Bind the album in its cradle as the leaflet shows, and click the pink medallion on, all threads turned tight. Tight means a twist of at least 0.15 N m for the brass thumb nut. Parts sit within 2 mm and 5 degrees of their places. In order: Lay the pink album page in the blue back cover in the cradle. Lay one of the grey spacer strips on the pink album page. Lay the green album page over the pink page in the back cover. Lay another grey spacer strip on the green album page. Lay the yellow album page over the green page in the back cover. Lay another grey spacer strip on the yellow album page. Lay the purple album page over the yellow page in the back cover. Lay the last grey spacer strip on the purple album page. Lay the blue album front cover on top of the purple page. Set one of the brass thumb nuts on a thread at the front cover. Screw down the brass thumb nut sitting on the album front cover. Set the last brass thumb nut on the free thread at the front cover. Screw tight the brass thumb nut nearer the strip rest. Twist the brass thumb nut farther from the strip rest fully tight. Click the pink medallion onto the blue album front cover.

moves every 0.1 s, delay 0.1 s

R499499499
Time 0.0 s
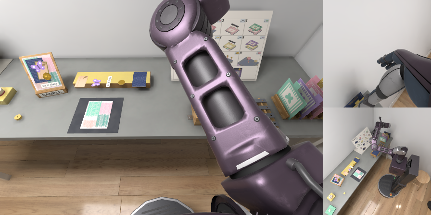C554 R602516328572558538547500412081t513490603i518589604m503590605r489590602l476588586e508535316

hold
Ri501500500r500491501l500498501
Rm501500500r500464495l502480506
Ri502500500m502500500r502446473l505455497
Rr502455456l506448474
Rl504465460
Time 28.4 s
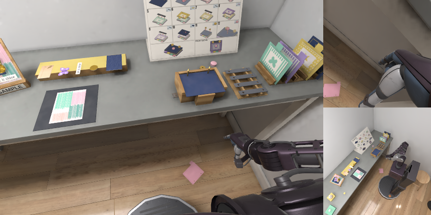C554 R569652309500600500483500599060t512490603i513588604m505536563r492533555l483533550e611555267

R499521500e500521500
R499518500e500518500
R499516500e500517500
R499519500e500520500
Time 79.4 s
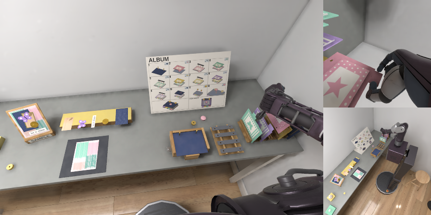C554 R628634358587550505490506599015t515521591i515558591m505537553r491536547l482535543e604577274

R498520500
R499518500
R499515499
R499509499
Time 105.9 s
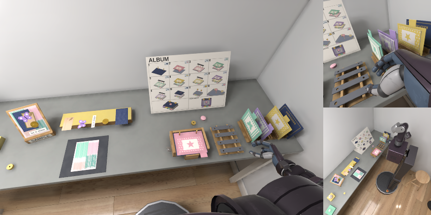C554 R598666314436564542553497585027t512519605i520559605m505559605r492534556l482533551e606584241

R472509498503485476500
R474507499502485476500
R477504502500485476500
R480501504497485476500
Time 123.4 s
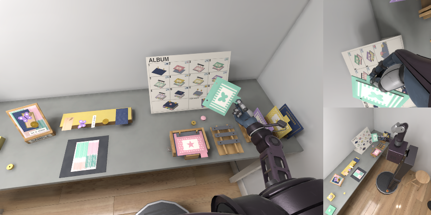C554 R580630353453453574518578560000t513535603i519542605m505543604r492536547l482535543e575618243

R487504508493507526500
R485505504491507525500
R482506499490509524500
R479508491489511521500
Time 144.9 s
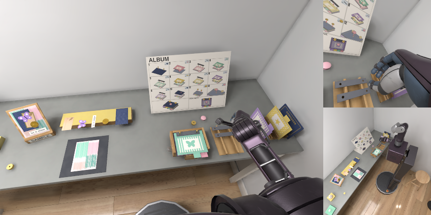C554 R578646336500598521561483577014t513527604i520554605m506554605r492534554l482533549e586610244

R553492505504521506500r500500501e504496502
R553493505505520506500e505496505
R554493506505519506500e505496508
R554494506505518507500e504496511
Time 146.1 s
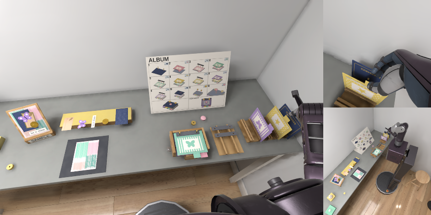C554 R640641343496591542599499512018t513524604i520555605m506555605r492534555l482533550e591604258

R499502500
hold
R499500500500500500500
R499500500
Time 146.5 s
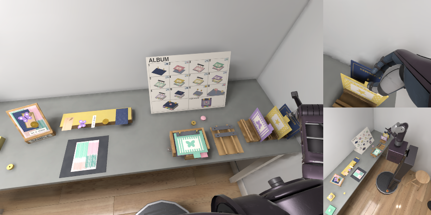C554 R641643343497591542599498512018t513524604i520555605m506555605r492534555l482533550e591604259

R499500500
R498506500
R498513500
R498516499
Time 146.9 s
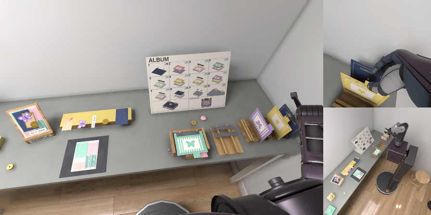C554 R641645343497590542599498512018t513524604i520555605m506555605r492534555l482533550e590604259

R498515499t500505500i500496500m500496500
R499510500
R499504500t500505500i500496500m500495500
Rt500505500i500496500m500495500
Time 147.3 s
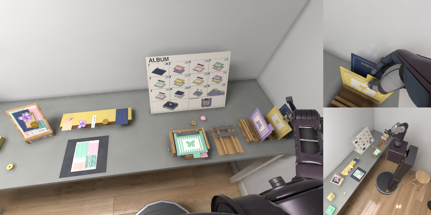C554 R641650343497591542599498512011t513528605i520552605m506551605r492534555l482533550e588606260

Rt500504500i500496500m500495500
Rt500504500i500496500m500495500
Rt500505500i500495500m500495500
Rt499505500i500496500m500495500
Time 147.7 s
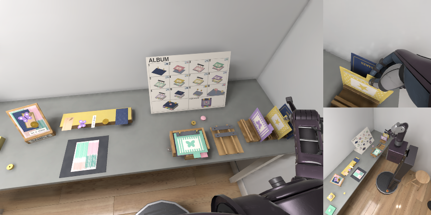C554 R641650343497591542599498512002t513532605i520547605m506546605r492534555l482533550e588606260

Rt499500500i500495500m499500500
R499500500t501509497i499497499m499496498
Rt503525487i497490495m499488493r500500498l500500499
R499499500t506538476i496484491m498482488l501500498
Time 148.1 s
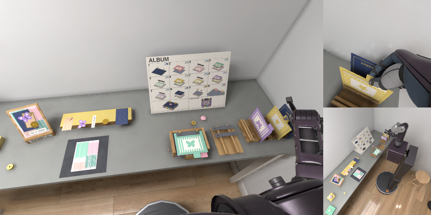C554 R641650343497591542599498512000t513533605i520544606m505545605r492534555l482533550e588606260

R498492500t506539473i496481489m499480486r500500497
R498484499l501500498
R498477499i497481489r500500498l501500498
R496473498501498499500t506537474r500500498l500500498
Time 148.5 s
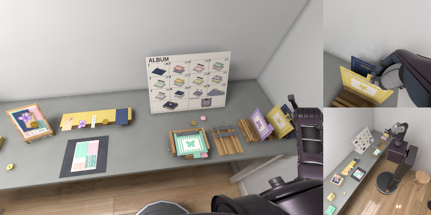C554 R641646343497591542599498512000t513536604i519544605m505544605r492534552l483533547e589605259

R492466494505492499500r500500498l500500498
R486461489510485498500e512494464
R482460484513480497500t505536475r500500498l500500498
R480462481515477497500
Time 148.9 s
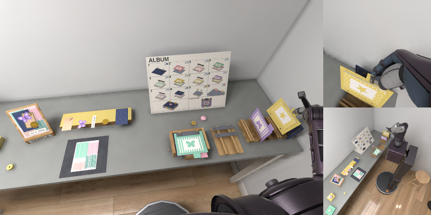C554 R637632340492586550597494525000t513536604i519545605m505544605r492534550l482533545e592604251

R479466481516475497500
R479469483516475497500r500501498l500501499
R480474487515478500500
R480477490514481504500
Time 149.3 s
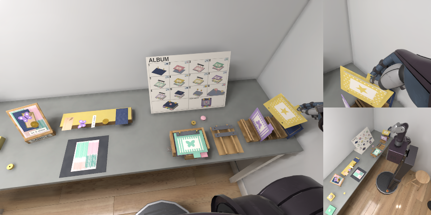C554 R628618333477575562582481554000t513536604i519545605m505544605r492534548l482533544e596598232

R481482495511485508500e512476484
R481487499509488512500e505490495
R480491504508490518500r499501499l500501500e498505504
R477493508507492523500e494514510
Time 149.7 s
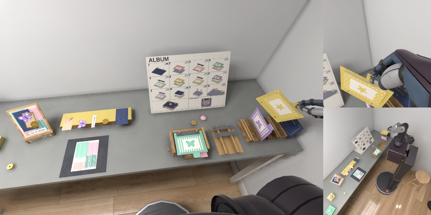C554 R620611331455560566572482567000t513536604i519545605m505544605r492534548l482534543e599590224

R475497512506494527500e493517514
R476500514504497529500e493516515
R478503515501499530500
R479505516500500530500
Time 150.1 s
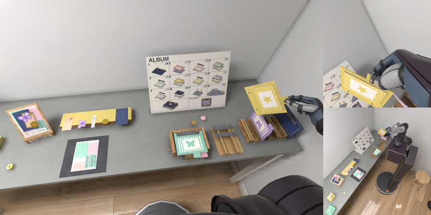C554 R610609336432533565570505571000t513536604i519545605m505544605r491535547l482535543e597596228

R480506517499502529500
R480507517498502529500
R481508517497502529500
R481509517496502528500
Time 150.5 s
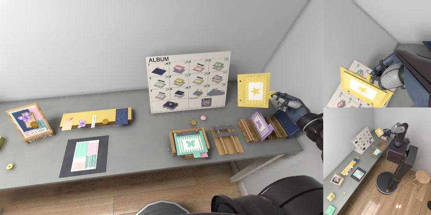C554 R602611343425502567563535570000t513536604i519545605m505544605r491535547l482535543e594601234

R481510517495503528500
R481510516495503528500
R480511515495503529500t504536476r500501500
R479511514494503528500
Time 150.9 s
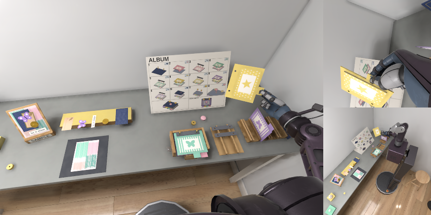C554 R595614350432477570546562564000t513536604i519545605m505544605r491535547l482535543e592604240

R477511512494504528500e496504507
R476512509493505528500e496503504
R473513506492506527500e495504501
R471514503492507527500e497503499
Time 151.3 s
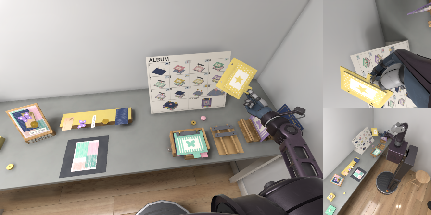C554 R586619355451459577519581556000t513536604i519545605m505544605r491536547l482535543e589607243

R468516497491508526500
R465518492490509525500
R460520483489512522500
R458522474487514518500e511488497
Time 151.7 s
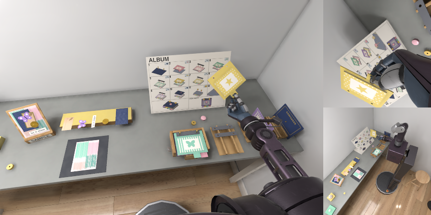C554 R574626354478456587493589544000t513536604i519545605m505544605r491536547l482535543e590607242

R458523464486514512500e507492494
R460523459485513506500
R463521456485512501500
R466520455486511497500
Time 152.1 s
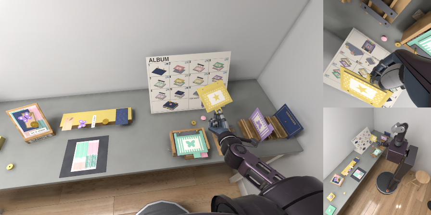C554 R557636339502473596486595527000t513536604i519545605m505544605r491536547l482535543e592604240

R467520453486511496500
R466520453486511495500
R467520454485510495500e460522471
R467520455485510495500t503535476e456520470
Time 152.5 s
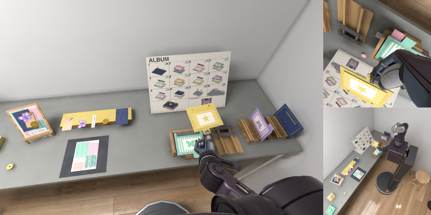C554 R544645320516492598495599509000t513536604i519545605m505544605r491536547l482535543e583611231

R468520456486510495500e451516467
R470519461488509495500e445511464
R478517475491506497500e456507474
R487514489494504499500
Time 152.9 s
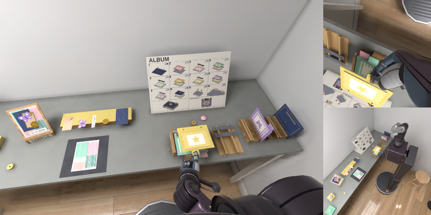C554 R532654302529510595501599489000t513536604i519545605m505544605r491536547l482535543e562618218

R494509498
hold
hold
hold
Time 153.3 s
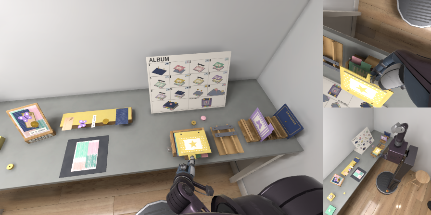C554 R530657301532513594501599486000t513536604i519545605m505544605r491536547l482535543e555619215

R498499507500501498500
R498500513499501496500
R498503514
R498506511
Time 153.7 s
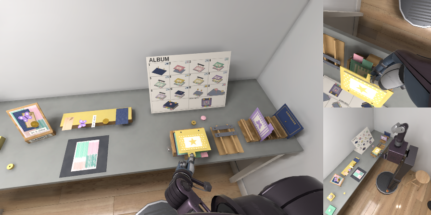C554 R530657304533513594504599485000t513536604i519545605m505544605r491536547l482535543e554620217

R498505506
R499502502
hold
hold
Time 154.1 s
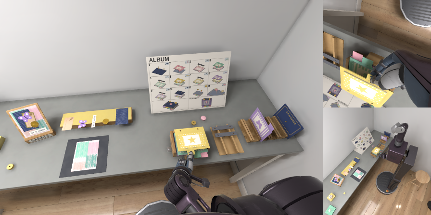C554 R530658306533513594504599485000t513536604i519545605m505544605r491536547l482535543e553621220

R499502500
R499505500
R499507500
R499506500
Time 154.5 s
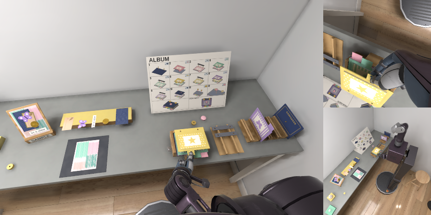C554 R530660306533513594504599485000t513536604i519545605m505544605r491536547l482535543e553621220

R498504500
R498503500
R498502499
R500502499
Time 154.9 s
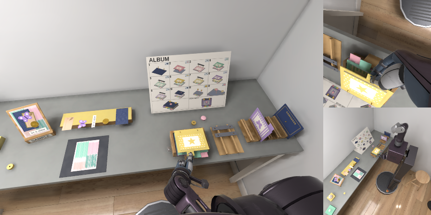C554 R530661306533513594504599485000t513536604i519545605m505544605r491536547l482535543e553622220

R500502500
R500502501
R499501502t502535477
R498502501
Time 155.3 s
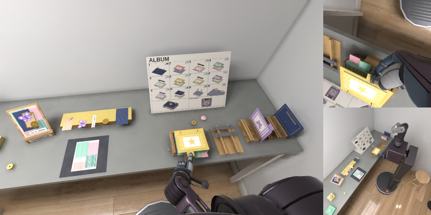C554 R530662306533513594504599485000t513536604i519545605m505544605r491536547l482535543e553621220

hold
R498501500
hold
R499500500
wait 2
R499504500501500499500
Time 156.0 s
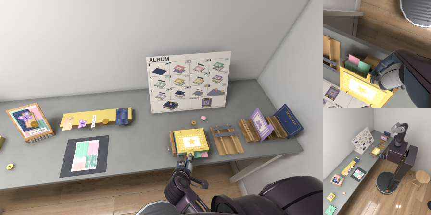C554 R530663306533513594504599485000t513536604i519545605m505544605r491536547l482535543e552622220

R499508500502500499500
R499509500502500500500
R499507500502500501500t501527484i497484492m498484490
R499505500t500510496i499494498m499494497
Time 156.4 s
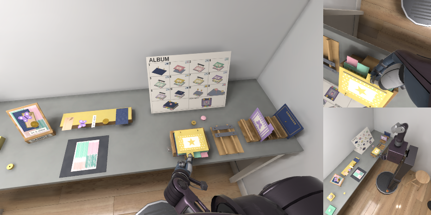C554 R530665306533511594504599487000t513536604i519545605m505544605r491536547l482535543e552622220

R499503500t500499500i500501500m500501500
Rt500497500i500503500m500503500
R499501499t500496500i500505500m500505500
R500502493t499493500i500507500m500507500r500498502l500500501e504498497
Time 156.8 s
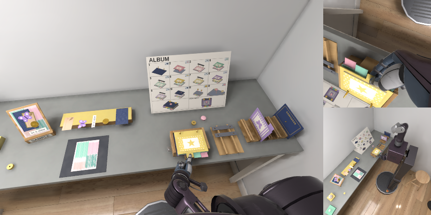C554 R530666306533510594504599488001t513533604i519547605m505546605r491536547l482535543e552622220

R502503486500499499500i500505500r500497503l500498505e512495496
R509502483500494496500t500496500i501502500r500498505e523491494
R518502486500488492500m500501500l500499502
R526502492500481488500r500500503l501500501
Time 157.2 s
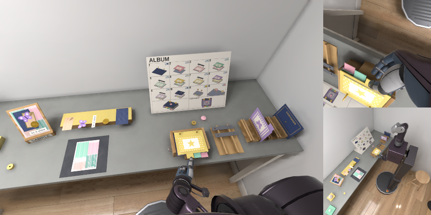C554 R532667301530509595506599489012t512527604i519553605m505552605r491533550l481533547e557620218

R531501498500477486500t500493500i500506500m500506500l501500501
R533500502500476485500t500492500i500507500m500507500r500500502l501499502
R533499503499476484500l500500501
R532499504499475484500r500500502l500500501
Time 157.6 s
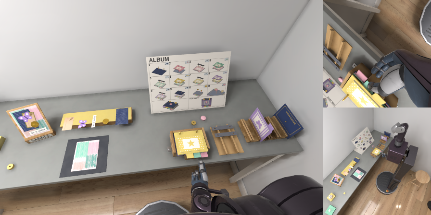C554 R543668300502506600527596494021t513523604i520556605m505557605r491533553l482533548e576612219

R532499506500475484500l500500501
R532499507500476485500e539469524
R533498507499476485500
R532498507499476485500
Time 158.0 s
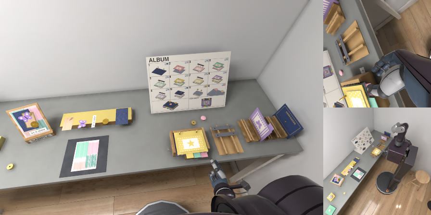C554 R556668301468510594549587507027t512520604i520559605m505559605r491533555l482532550e593600227

R532498508500476484500
R531498508500476484500
R531497509500476484500
R530497509499476485500
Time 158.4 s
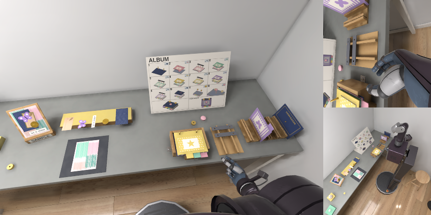C554 R568667303441521578561575526027t512519604i520559605m505559605r491533555l482532550e604587237

R530498509499476485500
R528498509500476485500
R526497510501476484500
R525497510500475484500
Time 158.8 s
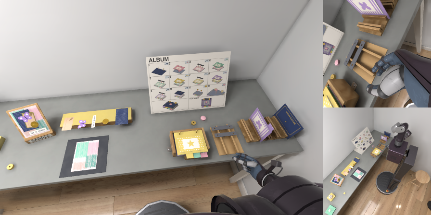C554 R581667306424536554563561548027t512519604i520559605m505559605r491533555l482532550e609577247

R523498510500476484500
R521498511500476484500
R518498510501476484500
R516498511501476483500
